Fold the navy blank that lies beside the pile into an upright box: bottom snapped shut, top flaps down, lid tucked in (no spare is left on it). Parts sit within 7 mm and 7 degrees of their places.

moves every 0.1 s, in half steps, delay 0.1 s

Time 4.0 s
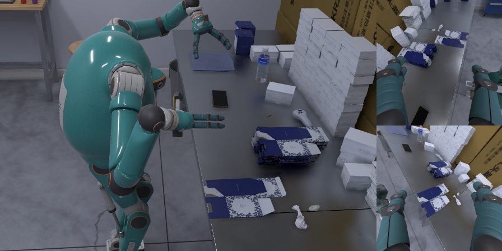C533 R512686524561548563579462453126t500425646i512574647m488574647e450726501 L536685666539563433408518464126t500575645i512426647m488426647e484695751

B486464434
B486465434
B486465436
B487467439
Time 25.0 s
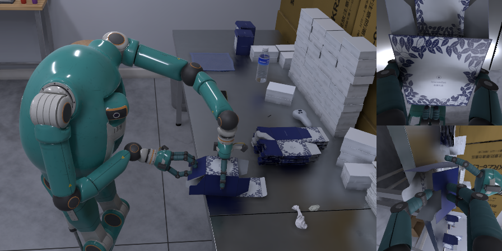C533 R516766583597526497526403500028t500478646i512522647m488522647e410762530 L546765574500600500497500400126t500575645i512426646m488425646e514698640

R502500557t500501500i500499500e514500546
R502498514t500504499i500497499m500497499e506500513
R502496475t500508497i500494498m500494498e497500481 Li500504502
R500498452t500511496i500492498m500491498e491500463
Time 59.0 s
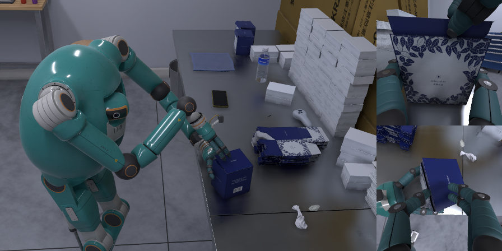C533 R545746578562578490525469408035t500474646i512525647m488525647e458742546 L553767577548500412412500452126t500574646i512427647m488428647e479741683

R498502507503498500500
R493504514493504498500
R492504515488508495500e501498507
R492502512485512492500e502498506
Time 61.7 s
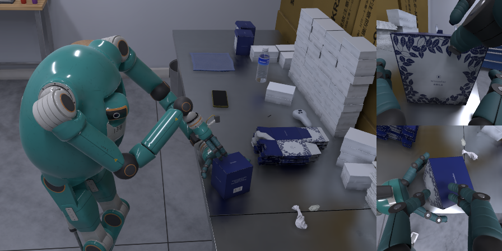C533 R542749582564575483520463409035t500474646i512525647m488526646e457743548 L553767577548500412412500452126t500601627i512399629m488400631e479742683

R501494499t500497500i500502500m500501500 L489498523
R501488499t500496500i500504500m500503500 L479494548e488480550
R501482501t500495500i500505500m500505501 L472488562503500500500e490466567
R500480503 L471478563507500502500e490456573
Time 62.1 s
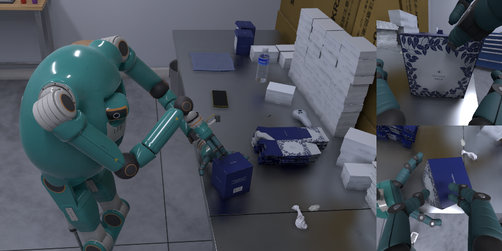C533 R542747582564575484520463409039t500471646i512528647m488527646e458742549 L550766584548500412412500452126t500602626i512398629m488398629e477738692

R499482501t500496500i500504500m500505500 L472460562515500508500e491442580
R500480500 L475440559523500511500
R500482497t500495500i500505500m500505500 L474430555528502513500
R499480496t500497500 L474432552528502513500
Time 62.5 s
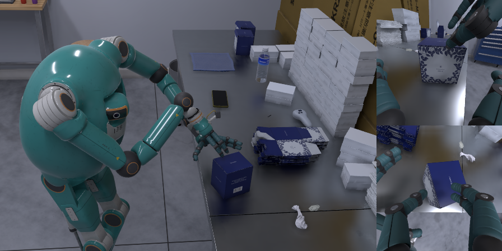C533 R542743582564575484520463409048t500467646i512532647m488532647e459741549 L543757598548515413412501452126t500602626i512398629m488398629e474724709

R498480491t500495500i500505500m500505500 L479440545525502513500
R495480486 L484452536521500511500
R490478474t500495500i500505500m500505500 L490470519512500505500
R487474461
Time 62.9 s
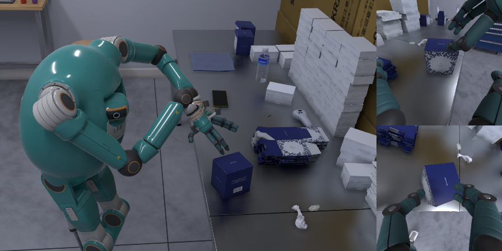C533 R541739580564575484520463409058t500462646i512537647m488537647e460740548 L539745607546534418412501452126t500602626i512398629m488398628e474710717

R483474448t500495500i500506500m500505500
R481472442i500504500e501504465
R480470438t500495500i500505500m500506500e502502460
R480470438m500504500 L500500500
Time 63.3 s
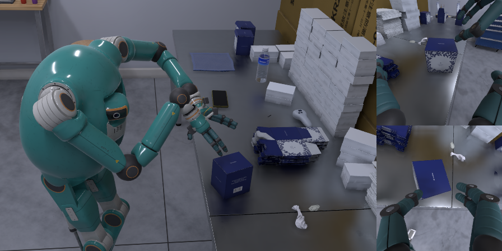C533 R537733568564575484520463409068t500457646i512542647m488542647e460741541 L539745607545534418412502452126t500602626i512398629m488398628e474710718

R481472442t500495500i500505500m500505500
R483474451e490508509
R489486470e486510526
Re492506518
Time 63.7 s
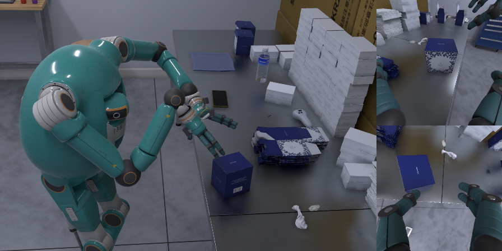C533 R534727556564575484520463409078t500452646i512547647m488547647e458743541 L539744607545534418412502452126t500602626i512398629m488398628e474710718

R500500500500500500500
hold
hold
R500500500
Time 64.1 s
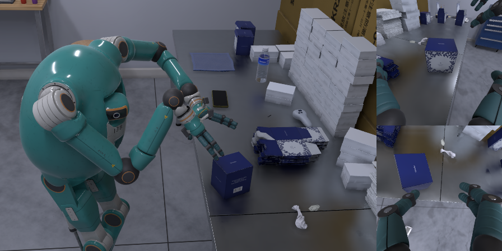C533 R533727556564575484521463409079t500452646i512547647m488547647e458743541 L539745607545534418412502452126t500602626i512398629m488398628e474710718

hold
hold
hold
hold
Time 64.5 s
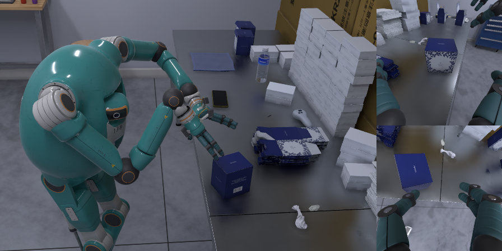C533 R533727556564575484521463409079t500452646i512547647m488547647e458743541 L539745607545534418412502452126t500602626i512398629m488398628e474710718

hold
hold
hold
hold
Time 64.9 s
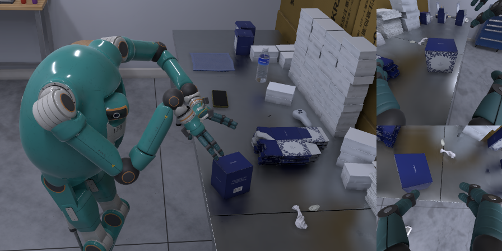C533 R533727556564575484520463409079t500452646i512547647m488547647e458743541 L539745607545534418412502452126t500602626i512398629m488398628e474710718

done
